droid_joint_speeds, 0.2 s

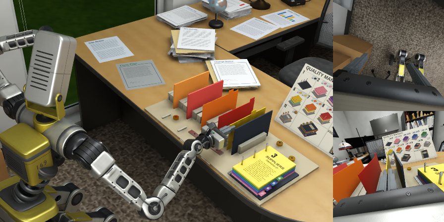R joints 17 47 3 100 12 -32 33, 596 -473 866, 98 -22 0, -22 -98 0, 1. L joints -3 115 29 117 -56 99 -143, 309 331 919, 0 0 -100, 0 -100 0, 110. Torso joints 183. Base. Camera -665 -1153 1972, 62 51 -59, 65 -76 2

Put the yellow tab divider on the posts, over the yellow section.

[0.20, 0.18, -0.06, 0.07, 0.20, -0.23, -0.02, 1.00, 0.01, -0.01, 0.00, 0.00, 0.00, 0.01, 0.00, 0.00, 0.000, 0.000, 0.000, 0.00]
